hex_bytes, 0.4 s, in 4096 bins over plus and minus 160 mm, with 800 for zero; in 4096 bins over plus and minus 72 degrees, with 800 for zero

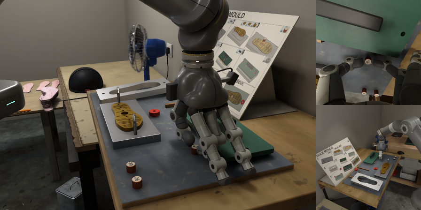R 70 308 531, 0 100 0, 47 0 -88, 22, tips 0 -24 157, 30 121 160, 0 21 160, -30 125 157. Base. Camera 332, -1 36 93, 100 3 0

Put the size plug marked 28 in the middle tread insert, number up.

800800800800800800E6F80082F80B80081E7E98007BD801800800800800800800
